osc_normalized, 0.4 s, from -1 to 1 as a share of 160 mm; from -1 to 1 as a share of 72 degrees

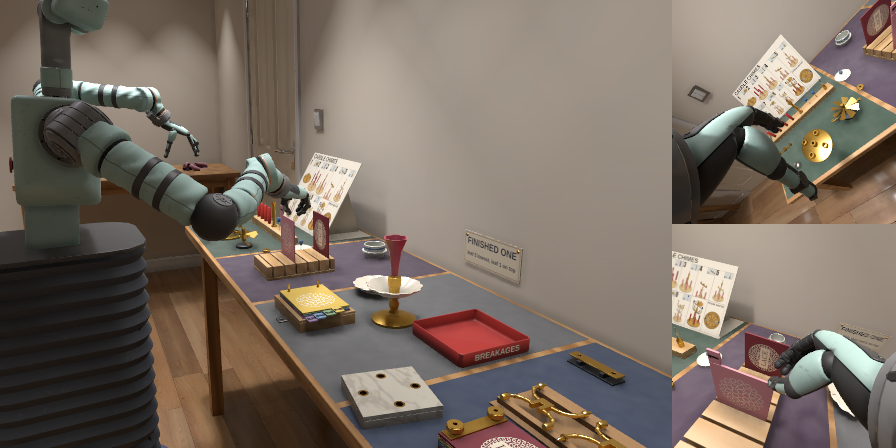R 559 -83 987, 16 56 -81, 99 -14 10, 13, tips 13 27 104, 17 52 105, 4 52 105. L 378 414 1104, 0 0 -100, -100 0 0, 81, tips 13 10 103, 18 -89 104, 3 -90 105. Base. Camera -22 -1409 1289, 46 86 -23, 88 -47 0

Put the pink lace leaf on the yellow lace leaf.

[0.002, 0.053, -0.164, 0.002, -0.006, 0.000, 0.68, 0.000, 0.000, 0.000, 0.000, 0.000, 0.000, 0.000, 0.000, 0.000, 0.000, 0.000, 0.000, 0.000, 0.000, 0.000, -1.00, 0.000, 0.000, 0.000, 0.000, 0.000, 0.000, 0.000, 0.000, 0.000, 0.000, 0.000, 0.000]
